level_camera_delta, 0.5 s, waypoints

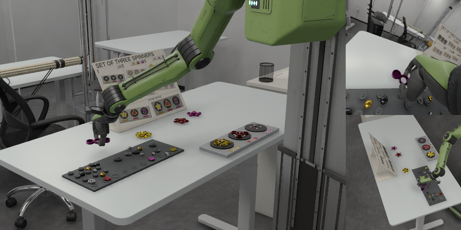R -253 597 1496, -11 99 2, -37 -6 93, 12, tips 17 28 106, 18 65 107, 6 45 63, -10 43 55. Camera 668, 0 32 95, 100 0 0

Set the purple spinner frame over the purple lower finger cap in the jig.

R498503503500496500488t501509497i502490496m500500501r500500500
